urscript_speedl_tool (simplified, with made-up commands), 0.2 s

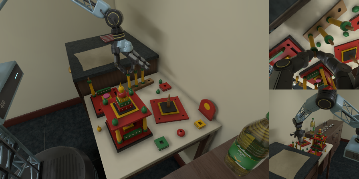R -75 447 725, 13 98 -18, 97 -16 -20, 4, tips 0 -13 176, 30 122 160, 0 15 179, -30 125 157. Base. Camera 1364, -4 63 77, 100 7 0

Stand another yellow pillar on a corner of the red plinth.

speedl(in_tool([0.000, 0.000, -0.003, 0.00, 0.00, 0.00]), a=5)
rq_move(255)
set_thumb([0.000, 0.010, -0.003])
set_index([0.000, -0.040, 0.034])
set_middle([0.000, -0.020, -0.010])
set_ring([0.000, -0.030, 0.027])
set_base([0.000, 0.000, 0.00])
